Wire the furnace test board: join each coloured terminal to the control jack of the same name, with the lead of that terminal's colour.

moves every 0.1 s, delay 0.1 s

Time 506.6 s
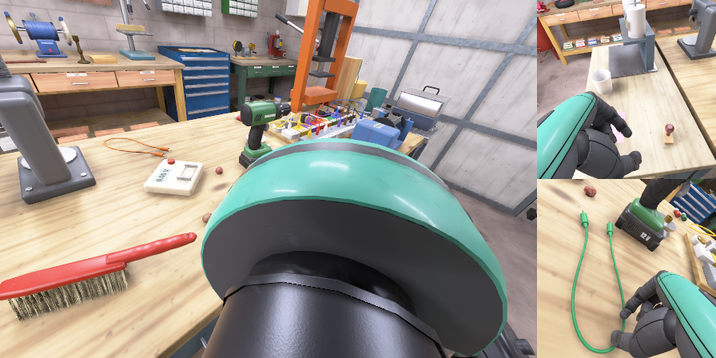C536 R550599373494600501446496584009t515529626i516560625m506544574r491541566l478539559e580577275 L389533182527588540583500444010t515471624i515435626m507457574r490460566l478461559e462521107 E426534

R529503529502510497500
R527503530502509498500t496502499
R526503531502507498500t496502499
R525503532501506499500t497502499
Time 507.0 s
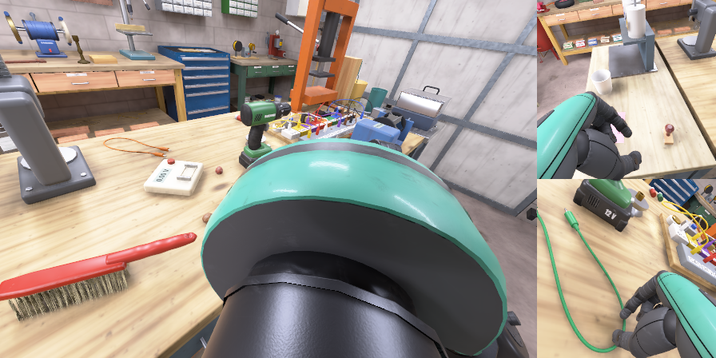C536 R561599385498600503457496590006t513531625i516560625m506544574r491541566l478539559e581575283 L389533182527588540583500444010t515471624i515435626m507457574r490460566l478461559e462521107 E426534

R524502533501506499500
R524502533501505499500t499501500
R524502533501505500500
R523502534500505500500t500501500
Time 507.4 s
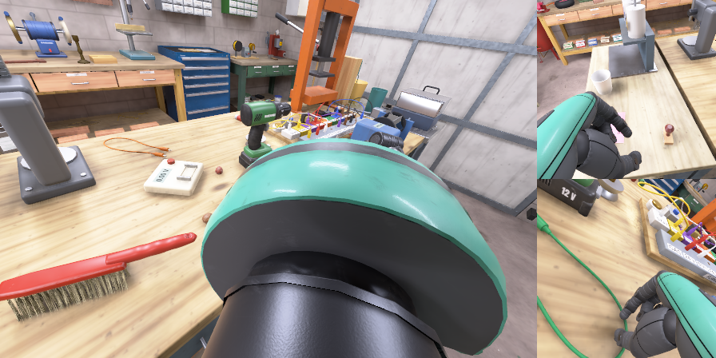C536 R571599399498600504464496593004t513533625i516560625m506544574r491541566l478539559e581572295 L389533182527588540583500444010t515471624i515435626m507457574r490460566l478461559e462521107 E426534

R523502534500505499500t500501500i499501501
R523502533501505499500t501501500
R523502532501505500500i499502501
R520502528501505500500
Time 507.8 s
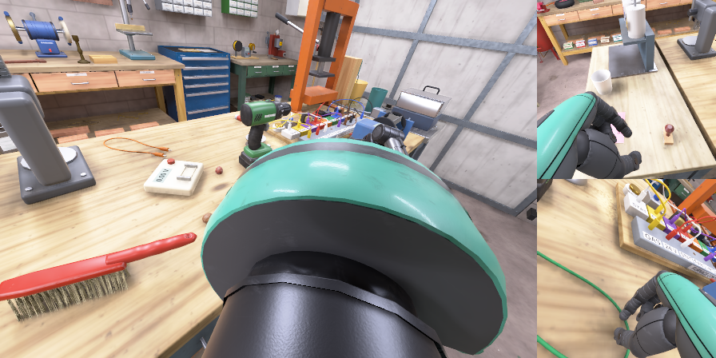C536 R579599411498600504470496595003t514533625i516558625m506544574r491541566l478539559e580569305 L389533182527588540583500444010t515471624i515435626m507457574r490460566l478461559e462521107 E426534

R516502522500504499500t501501499i499504500
R510502513
hold
Rt501499500i499505501
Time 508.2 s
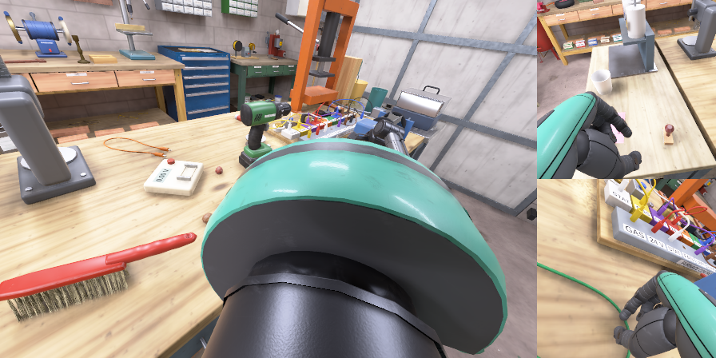C536 R584599419499600503474496596002t515534624i516558624m506544574r491541566l478539559e578565314 L389533182527588540583500444010t515471624i515435626m507457574r490460566l478461559e462521107 E426534

Rt500499501i498506502
R500499499t500495501i498510502
R497491496i498511501e500503497
R491481493t500496500i498509500e499506495
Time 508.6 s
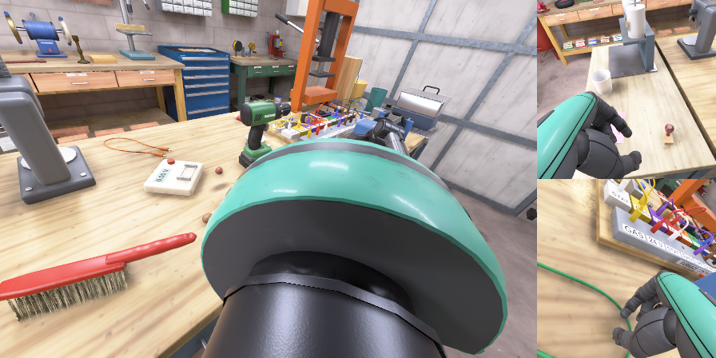C536 R583598418499600504474496596010t515530625i515566626m506544575r491541566l478539559e578566313 L389532182527588540583500444010t515471624i515435626m507457574r490460566l478461559e462521107 E426534

R483471489i500500499e502503493
R477465486i500496500e501504494
R479469487e498506498
R485478492i500498500e497504500
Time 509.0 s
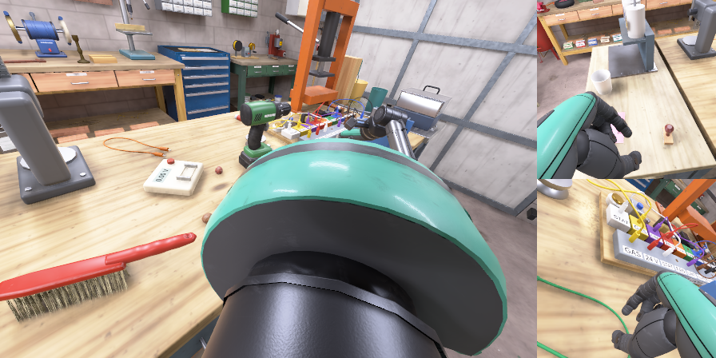C536 R575585413500600504474496597011t515529624i515566626m506544574r491541566l478539559e578568311 L389532182527588540583500444010t515471624i515435626m507457574r490460566l478461559e462521107 E426534

R492489496
R497497499500500501500
hold
hold
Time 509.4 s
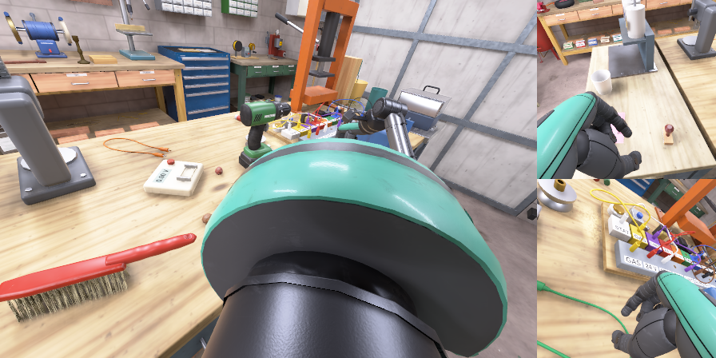C536 R573582412499600504474496597011t515529624i515565626m506544574r491541566l478539559e577569311 L389533182527588540583500444010t515471624i515435626m507457574r490460566l478461559e462521107 E426534

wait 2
Rt500499500i500502500
Rt500490502i499512502
Rt500476502i499526501
Rt500468499i499533498
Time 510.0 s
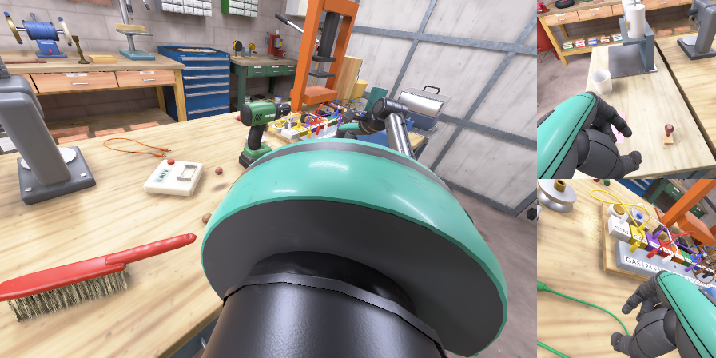C536 R573582412499600504474496597029t515518626i514579628m506544574r491541566l478539559e577568311 L389533182527588540583500444010t515471624i515435626m507457574r490460566l478461559e462521107 E426534

Rt501471497i501526496
Rt500481497i501515497
Rt500491498
hold
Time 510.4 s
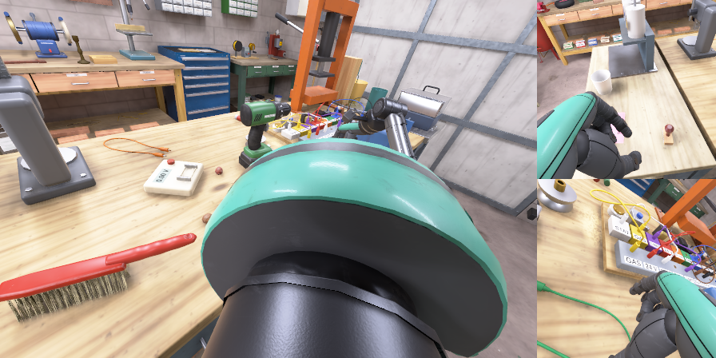C536 R573582412499600504474496597071t515489623i515605624m506544574r491541566l478539559e577568311 L389533182527588540583500444010t515471624i515435626m507457574r490460566l478461559e462521107 E426534

hold
hold
R490497495500499501500t500505501i500495501
R479495488500499502500t500511501i500489501
R468493482500499503500t500513501i500488500
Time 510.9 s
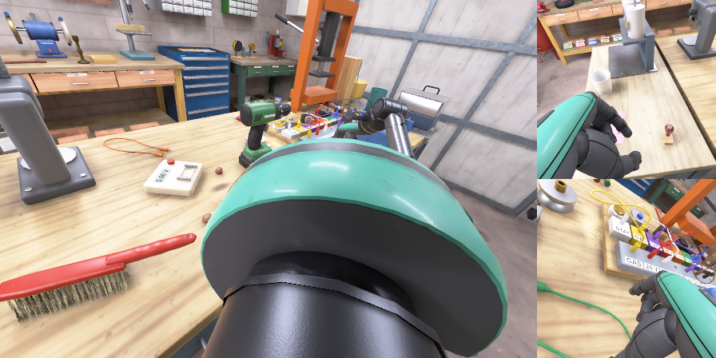C536 R570582410498600504473495596066t515491624i515599626m506544574r491541566l478539559e577570309 L389533182527588540583500444010t515471624i515435626m507457574r490460566l478461559e462521107 E426534

R461492477500498504500t500511499i500492498
R456491475500497505500t500511493i500492490
R455491474499497506500t501513485i501489483
R454491474499497506500t501510485i501490485
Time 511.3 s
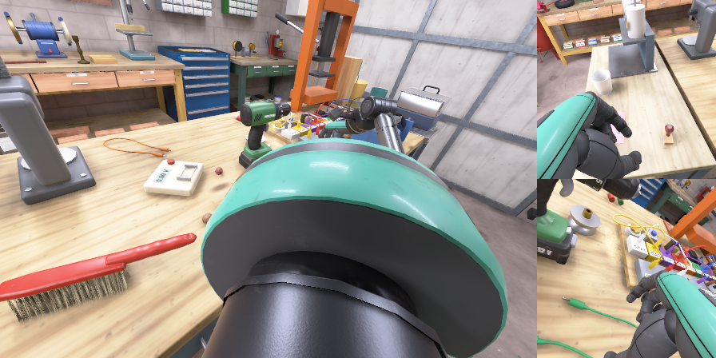C536 R553578401492600505471493595041t515508620i515584619m506544574r491541566l478539559e576575305 L389533182527588540583500444010t515471624i515435626m507457574r490460566l478461559e462521107 E426534

R454491474499497505500t501509489i501490492
R454491475499497505500t501511495i501490498
R454491475499497506500t501510498i502490500
R454491476499498506500t501509500i501495500
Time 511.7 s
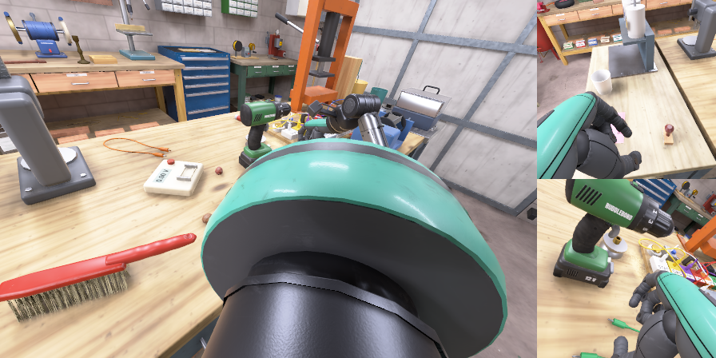C536 R533574389485599504468492594020t517522606i517570608m506544574r491541566l478539559e574579303 L389533182527588540583500444010t515471624i515435626m507457574r490460566l478461559e462521107 E426534

R453492478499499505500t500501500i500499499e497502505
R452492480499499504500t499500499i500495498m501500498r500500499l501500499
R451492482499500504500t500497500i500498500m501500500r500500501l501500500
R450492484499501504500t501503500m500500501
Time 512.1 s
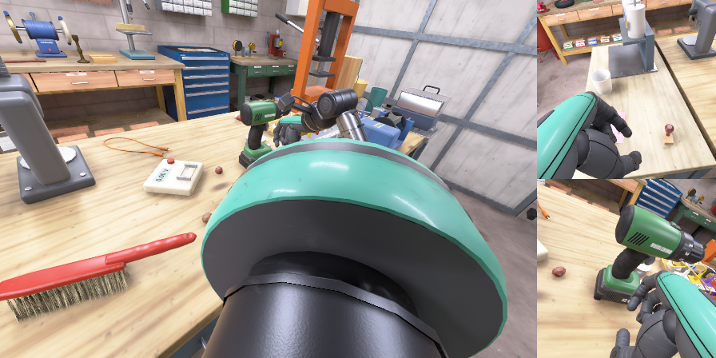C536 R512570380478598502467490594013t517526606i518565607m506544573r491541565l479539559e572579307 L389532182527588540583500444010t515471624i515435626m507457574r490460566l478461559e462521107 E426534

R449493485499501504500t501505499i501497499m499500500r499500500
R449493486499502504500t500501500i500500501m500500501r499500500
R450493486499503503500t500501500i500498500m501500500
R451493487499503503500t500500501i499502501m500500501e487484532
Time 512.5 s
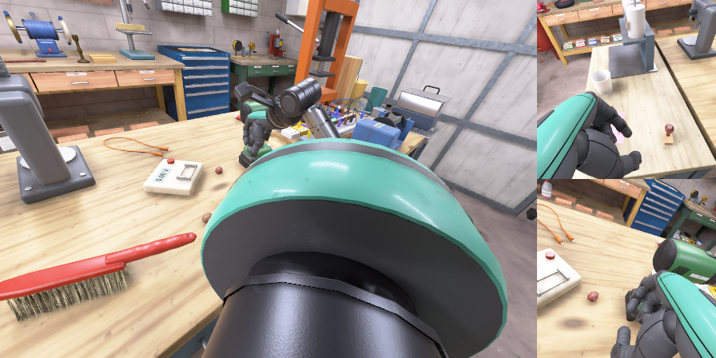C536 R490567374473596502470490595010t517528606i518564608m506544574r490540566l479539559e567576319 L389532182527588540583500444010t515471624i515435626m507457574r490460566l478461559e462521107 E426534

R454494488499502503500e486482531
R463495490499502503500e487485525
R475496493
R487498497
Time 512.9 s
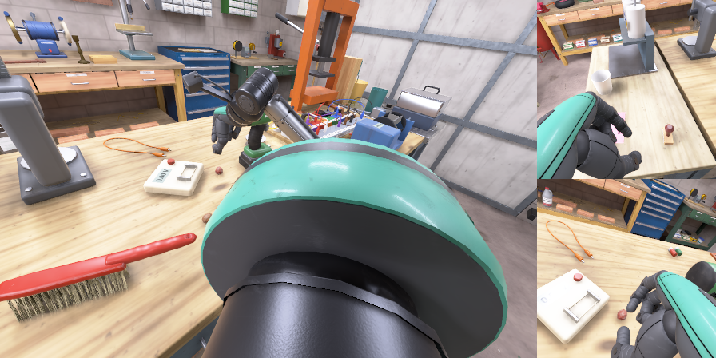C536 R472565369470595502474490596010t518529607i517565608m506544575r490540566l479539559e562569330 L389533182527588540583500444010t515471624i515435626m507457574r490460566l478461559e462521107 E426534

R496499499500500501500
hold
hold
hold
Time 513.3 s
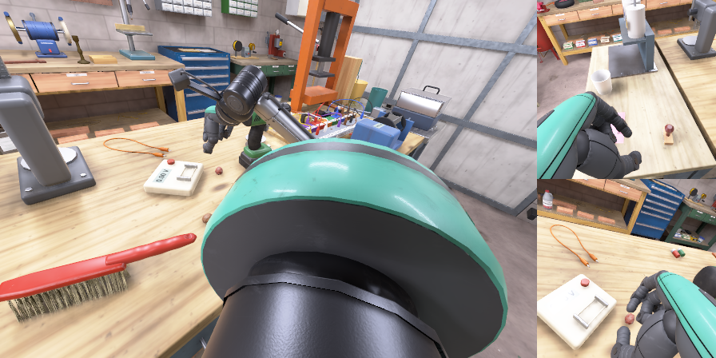C536 R470565368469595502474490596010t518529607i517565608m506544575r490540566l479539559e561569331 L389533182527588540583500444010t515471624i515435626m507457574r490460566l478461559e462521107 E426534

hold
R500500501
R499501502
R496502504498501501500
R493504507497502503500e492506503
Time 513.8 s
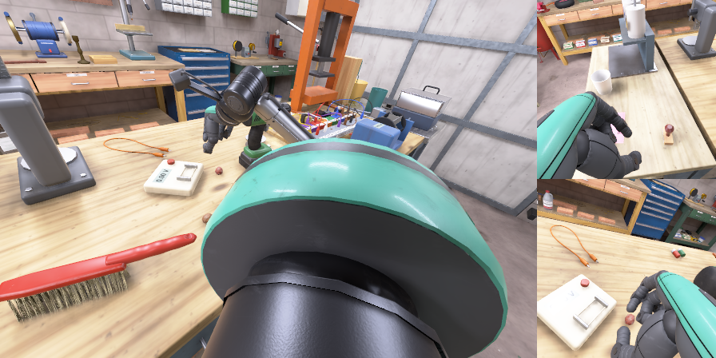C536 R469565369469595501474490596010t518529607i517565608m506544575r490540566l479539559e561569331 L389533182527588540583500444010t515471624i515435626m507457574r490460566l478461559e462521107 E426534

R490506510496502503500e488510504
R487508513495502504500e484509505
R483509515494502504500e483509506
R480512516493503504500e479510507
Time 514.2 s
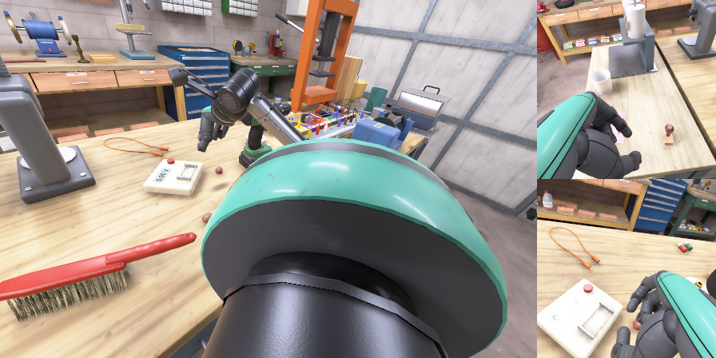C536 R463568374463593495478497598010t518529607i517565608m506544575r490540566l479539559e555572333 L389532182527588540583500444010t515471624i515435626m507457574r490460566l478461559e462521107 E426534

R476513517493503504500e476509508
R473514518493503504500e474508508
R470514518494503504500e472507509
R467515517494503503500e470505509
